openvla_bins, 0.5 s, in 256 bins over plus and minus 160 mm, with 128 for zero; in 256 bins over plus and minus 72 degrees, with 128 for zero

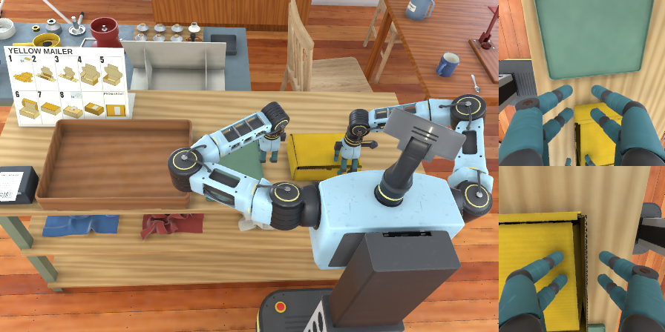R 334 -4 1523, -7 60 80, 6 80 -60, 46, tips 18 -32 131, 19 30 130, -19 31 131, -19 -29 130. L 56 -42 1431, -8 46 89, -6 -89 45, 24, tips 19 20 131, 19 -20 131, -19 -20 131, -19 20 131. Base. Camera 1275, 7 -60 -79

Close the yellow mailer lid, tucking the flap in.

128 128 128 128 128 128 152 128 124 128 128 128 128 128 128 128 128 125 128 128 128 128 128 128 128 54 128 128 128 128 128 128 128 128 128 128 128 128 128 128 128
